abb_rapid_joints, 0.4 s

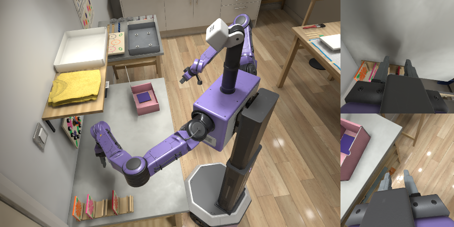R joints 144 47 19 135 -116 -50 111, 480 -241 123, 57 -1 -82, -2 -100 0, 34. L joints 122 82 47 101 -59 -116 10, 409 511 109, -21 24 -95, -72 -69 -1, 40. Torso joints 744. Base. Camera -260 745 1150, 45 -50 -74, -78 -62 -6
T_ROB_R: MoveAbsJ [143.6,47.3,18.8,134.7,-115.6,-50.4,111.2], vmax, fine, tool0;
T_ROB_R: g_MoveTo 33.6;
T_ROB_L: MoveAbsJ [121.6,82.5,47.5,101.5,-59.3,-115.8,10.5], vmax, fine, tool0;
T_ROB_L: g_MoveTo 40.4;
Set_torso [744.2];
Set_base [0.0,0.0,0.0];

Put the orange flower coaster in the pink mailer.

T_ROB_L: MoveAbsJ [120.8,82.1,46.6,77.2,-62.1,-111.9,-12.8], vmax, fine, tool0;
Set_base [0.2,0.0,0.0];
